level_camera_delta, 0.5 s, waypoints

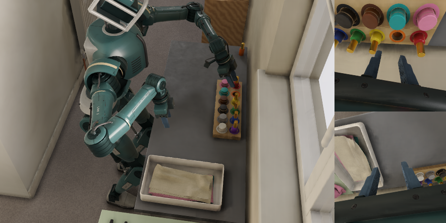R 2 1197 1022, 21 98 -2, 10 0 100, 46. L 316 1283 1335, 44 88 -18, 38 0 92, 36. Base. Camera 1399, 0 75 67, 100 0 0

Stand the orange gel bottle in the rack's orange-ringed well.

R500500500 L538501698501472501500 B500500500
